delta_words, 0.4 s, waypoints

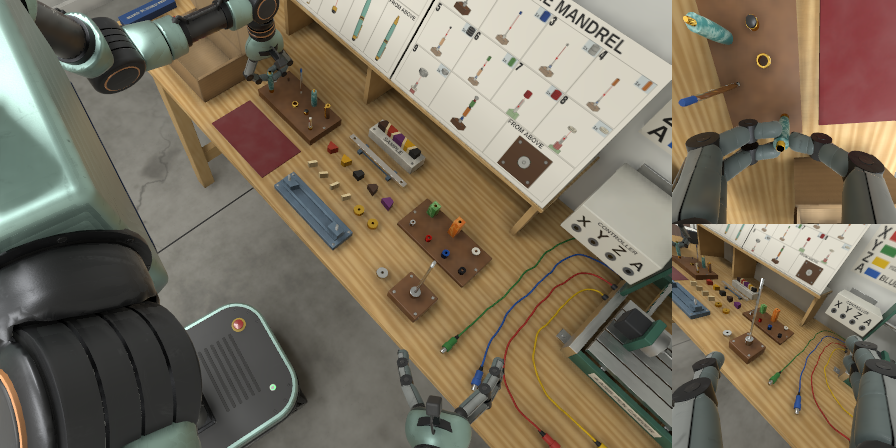R 209 732 116, 34 36 87, 90 -39 -19, 126, tips 0 -75 146, 12 74 147, -12 74 147. L -129 856 822, 2 100 6, -84 5 -54, 5, tips 0 12 130, 12 -10 131, -12 -10 131. Base. Camera 927, 4 90 44, 100 -4 0

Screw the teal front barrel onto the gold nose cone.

R near 1 tipaway 0 L right 1 up 1 near 1 tipaway 1 ccw 47 tipright 1 close 4t500498499i500502499m500502498 B500500500
